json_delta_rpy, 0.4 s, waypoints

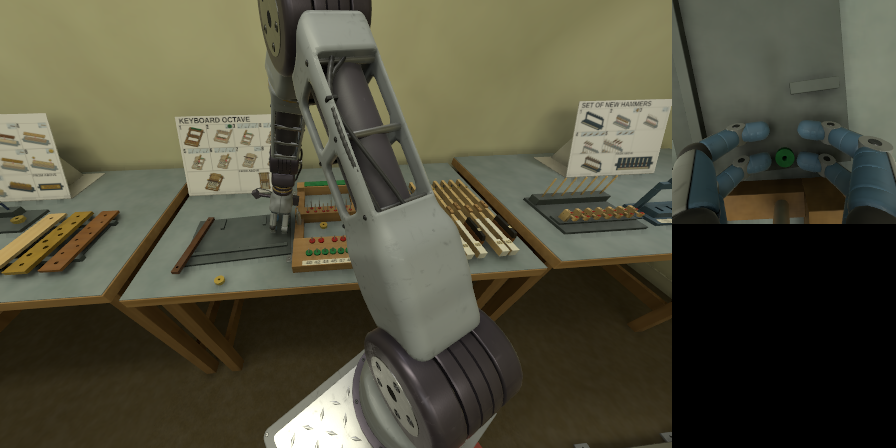R 866 -28 10, 11 17 -98, 84 -54 0, 27, tips 18 -21 130, 18 22 131, -18 21 130, -18 -22 130. Base. Head -35 43. Camera 289 142 542, 60 -42 -68, -58 -82 0

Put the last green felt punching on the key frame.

{"arm": {"position": {"x": -0.1, "y": 0.0, "z": -1.8}, "rotation": {"roll": 0.1, "pitch": 0.0, "yaw": 0.1}, "grip": 0.11, "thumb": {"thumb_x": 0.0, "thumb_y": 6.0, "thumb_z": 0.0}, "index": {"index_x": 0.0, "index_y": -7.5, "index_z": -0.5}, "middle": {"middle_x": 0.0, "middle_y": -5.0, "middle_z": 0.0}, "ring": {"ring_x": 0.0, "ring_y": 6.2, "ring_z": -0.1}}, "base": {"forward": 0.1, "left": 0.1, "turn_left": 0.0}}
